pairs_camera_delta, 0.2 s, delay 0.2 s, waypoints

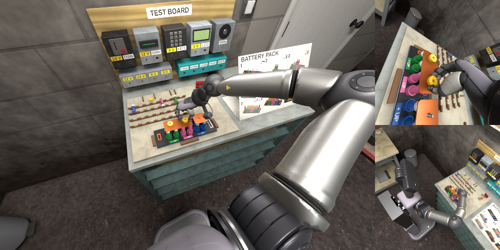R -10 -25 575, 1 61 79, -97 -19 16, 19, tips 10 23 105, 20 55 106, 5 55 105, -9 36 47. Base. Head -25 52. Camera 1385, 0 -62 -79

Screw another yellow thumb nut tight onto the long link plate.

position x=+0 y=+0 z=+0 rotation rx=-0.1 ry=-25.2 rz=-31.8 grip=+7 thumb thumb_x=+2 thumb_y=-4 thumb_z=+0 index index_x=+0 index_y=+4 index_z=+0 middle middle_x=+0 middle_y=+3 middle_z=+0 ring ring_x=+0 ring_y=+0 ring_z=+0 | base forward=+0 left=+0 turn_left=+0.0
